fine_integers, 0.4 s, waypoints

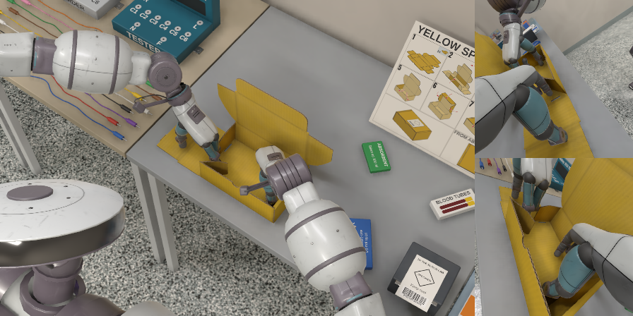R 684 -29 23, 1 0 -100, 72 70 1, 44, tips 22 13 153, 22 102 154, 9 54 92. L 652 164 29, -2 0 -100, 0 100 0, 60, tips 21 -2 153, 21 -112 155, 9 -54 93. Base. Camera -56 -478 1483, 44 32 -84, 59 -81 0
68393,-2897,2255,12212,28870,42,4436,2181,1339,15294,2161,10215,15434,884,5416,9243,65204,16396,2902,-26,-31213,-23,6037,2109,-235,15328,2110,-11232,15493,872,-5392,9290,0,0,0

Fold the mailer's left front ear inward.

68348,-2845,259,12314,28874,-72,4157,2542,1919,15320,2143,10721,15392,885,5429,9237,63251,14018,2675,0,-31228,1,6070,2131,-296,15275,2019,-11430,15394,865,-5414,9327,-4,16,-2
